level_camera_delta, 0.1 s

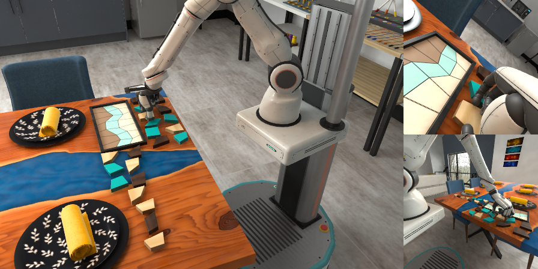R -249 786 1271, 0 100 -1, -42 1 91, 25, tips 23 35 155, 23 101 157, 9 62 104, -14 57 92, -30 56 83. Base. Camera 798, 0 57 82, 100 0 0

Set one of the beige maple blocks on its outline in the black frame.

R500498500500500500485t501509497i501492497m500500495r500500496l501500496 B500500500
